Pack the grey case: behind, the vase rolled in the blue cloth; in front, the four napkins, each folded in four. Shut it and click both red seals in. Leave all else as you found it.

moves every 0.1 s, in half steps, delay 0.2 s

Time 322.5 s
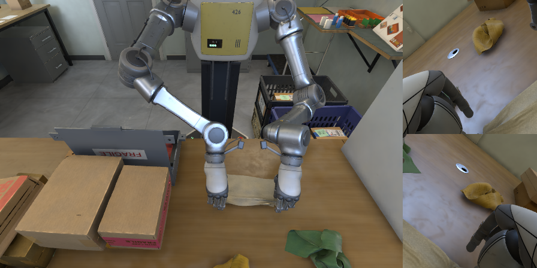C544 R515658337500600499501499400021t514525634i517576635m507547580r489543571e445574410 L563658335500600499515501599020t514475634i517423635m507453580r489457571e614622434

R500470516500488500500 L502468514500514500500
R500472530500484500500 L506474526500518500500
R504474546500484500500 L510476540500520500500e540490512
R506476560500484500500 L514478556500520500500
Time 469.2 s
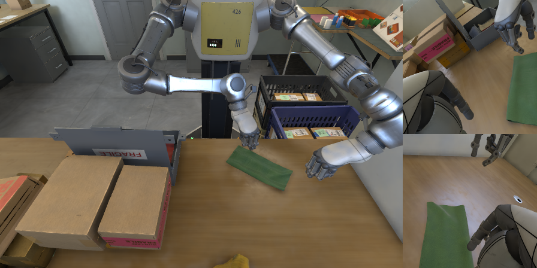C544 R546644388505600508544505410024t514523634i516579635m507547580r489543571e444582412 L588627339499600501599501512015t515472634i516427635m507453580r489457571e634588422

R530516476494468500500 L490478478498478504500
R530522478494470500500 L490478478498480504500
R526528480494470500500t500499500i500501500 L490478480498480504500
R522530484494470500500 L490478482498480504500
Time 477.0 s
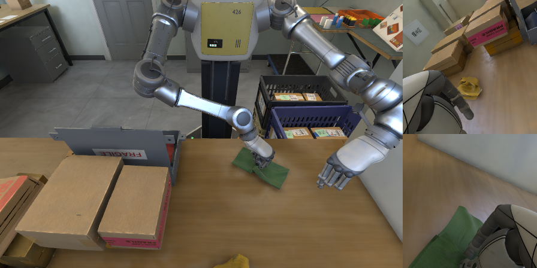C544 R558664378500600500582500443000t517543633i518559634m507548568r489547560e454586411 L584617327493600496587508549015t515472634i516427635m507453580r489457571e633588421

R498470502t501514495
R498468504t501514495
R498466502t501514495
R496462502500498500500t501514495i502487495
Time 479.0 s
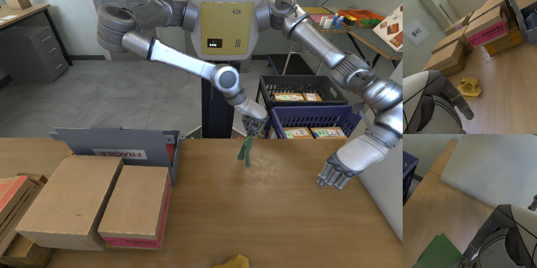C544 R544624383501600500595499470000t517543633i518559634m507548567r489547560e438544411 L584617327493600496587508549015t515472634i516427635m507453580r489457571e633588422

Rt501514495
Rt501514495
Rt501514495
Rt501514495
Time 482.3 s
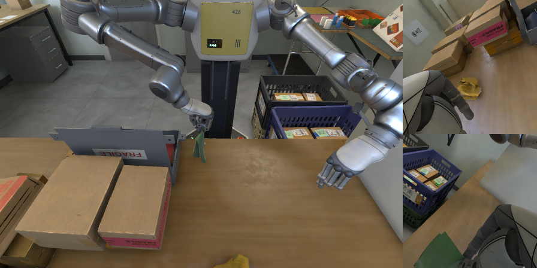C544 R497629391501600500600499504000t517542634i518559635m507548567r489547560e405539430 L584617327493600496587508549015t515472634i516427635m507453580r489457571e634587422

R460506504t501516494
R462506504t501516494
R464504504t501516494e486502514
R464504506t501516494
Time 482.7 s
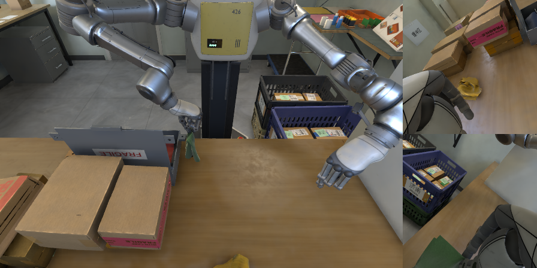C544 R488631392501600500600499506000t517543634i519559635m507548567r489546560e400542435 L584617327493600496587508549015t515472634i516427635m507453580r489457571e634587422

R466506506t501516494
R468506506t501516494
R470506504t501516494
R470506504t501516494
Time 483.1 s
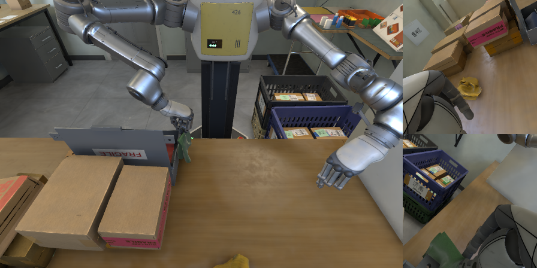C544 R480632393501600500600499506000t517543634i519559635m507548567r489547560e396542439 L584617327493600496587508549015t515472634i516427635m507453580r489457571e634587422

R470508504t501516494
R470510504500504500500t501516494
R470510504500506500500t501516494
R472512504t501516494
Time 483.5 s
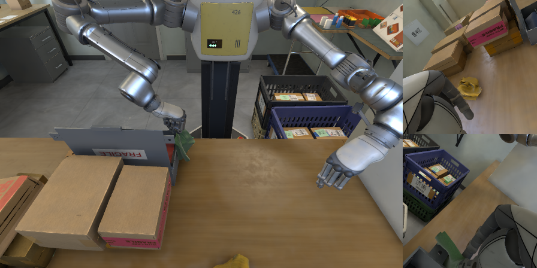C544 R474634394501600500600499505000t517543634i519559635m507548567r489547560e392543443 L584617327493600496587508549015t515472634i516427635m507453580r489457571e634587422

R474512502500504502500t501516494e496502504
R478510502t501516494
R486506502500502500500t501516494
R490504502500502500500t501516494
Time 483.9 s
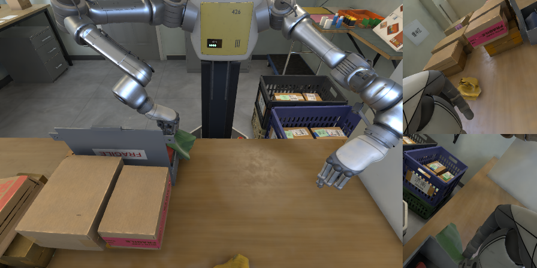C544 R468637394500600500600500502000t517543634i519559635m507548567r489547560e390544446 L584617327493600496587508549015t515472634i516427635m507453580r489457571e634587422

R494502502t501516494
Rt501516494
Rt501516494
Rt501516494
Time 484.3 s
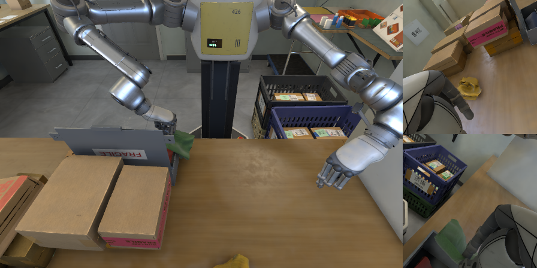C544 R467638394500600500600500501000t517543634i519559635m507548567r489547560e390544446 L584617327493600496587508549015t515472634i516427635m507453580r489457571e634587422

Rt501516494
Rt501516494
R502498502t501516494
Rt501516494
R502498502t501516494
Rt501516494
Rt501516494
Rt501516494
R500500504t501516494
R498502504t501516494
R492506502500502500500t501516494
R488510500t501516494
R486512502t501516494
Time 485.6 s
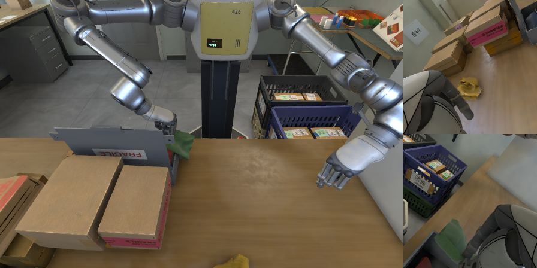C544 R467638394500600500600500501000t517543634i519559635m507548567r489547560e389545447 L584617327493600496587508549015t515472634i516427635m507453580r489457571e634587422

R484514502500502500500t501516494
R480518502500504500500t501516494
R480518502t501516494
R482516502500502500500t501516494
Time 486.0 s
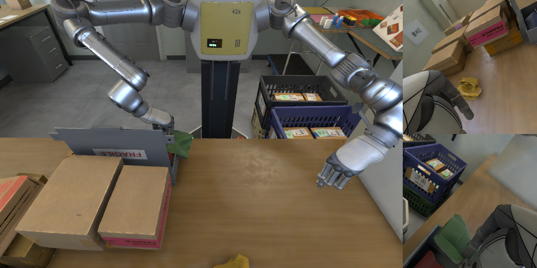C544 R463642394500600500600500499000t517543634i519559635m507548567r489547560e388547448 L584617327493600496587508549015t515472634i516427635m507453580r489457571e634587422

R484518502t501516494
R484518502500502500500t501516494
R484520502t501516494
R484520502t501516494
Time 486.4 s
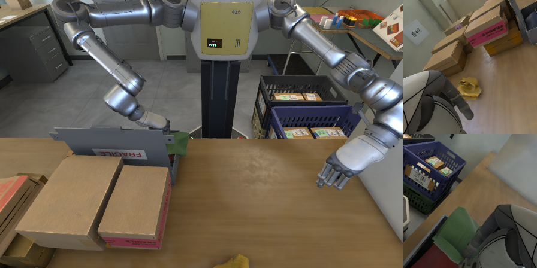C544 R459646394501600501600499497000t517543634i519559635m507548567r489547560e387549449 L584617327493600496587508549015t515472634i516427635m507453580r489457571e634587422

R484518502498502500500t501516494e502508496
R482518502t501516494
R482516502t501516494
R482516502t501516494
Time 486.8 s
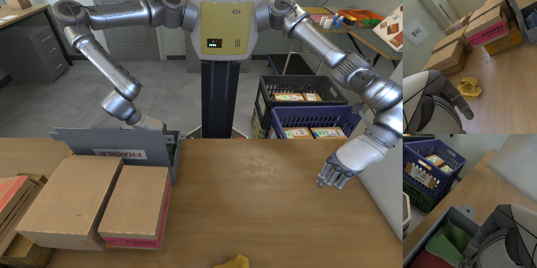C544 R455650394501600500600499496000t517543634i519559635m507548567r489547560e387551450 L584617327493600496587508549015t515472634i516427635m507453580r489457571e634587422

R480516502t501516494
R480516502t501516494
R478514502t501516494
R478510502t501516494
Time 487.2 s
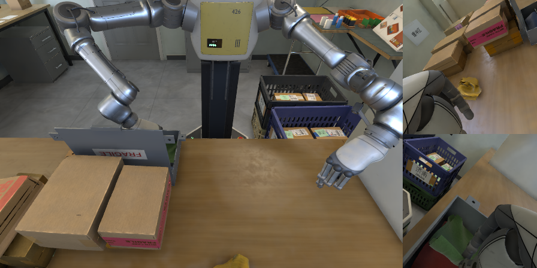C544 R451654394501600500600499496000t517543634i519559635m507548567r489546560e386553451 L584617327493600496587508549015t515472634i516427635m507453580r489457571e634587422

R478508504t501516494
R476506502t501516494
R478504502t501516494
R482502502t501516494
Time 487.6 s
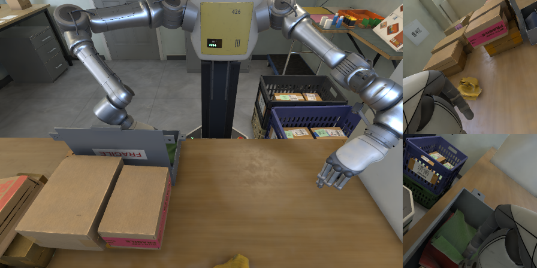C544 R446657394501600500600499496000t517543634i519559635m507548567r489546560e385555453 L584617327493600496587508549015t515472634i516427635m507453580r489457571e634587422

R486500502t501516494
R492498502t501516494
R498498502t501516494
Rt501516494
